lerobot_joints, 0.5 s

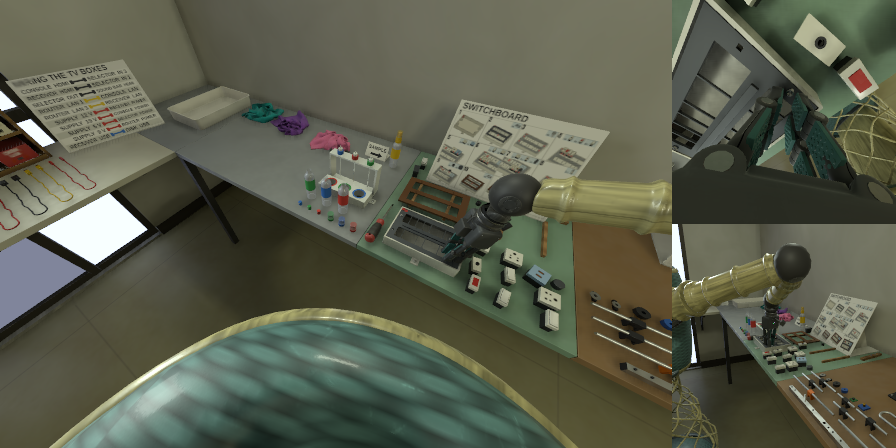R joints 123 53 49 131 -79 -61 -35, 547 -187 57, -3 13 -99, -98 -21 0, 15. Torso joints 579. Base. Camera 123 23 602, 60 20 -77, 31 -95 0
{"j1.pos": 123.0, "j2.pos": 53.0, "j3.pos": 48.7, "j4.pos": 130.8, "j5.pos": -79.0, "j6.pos": -61.0, "j7.pos": -34.7, "grip.pos": 13, "t1.pos": 578.8, "forward.pos": 0.0, "left.pos": 0.0, "turn_left.pos": 0.0}

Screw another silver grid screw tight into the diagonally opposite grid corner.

{"j1.pos": 123.2, "j2.pos": 53.1, "j3.pos": 48.3, "j4.pos": 130.9, "j5.pos": -79.4, "j6.pos": -60.8, "j7.pos": -32.4, "grip.pos": 0, "t1.pos": 578.8, "forward.pos": 0.0, "left.pos": 0.0, "turn_left.pos": 0.0}
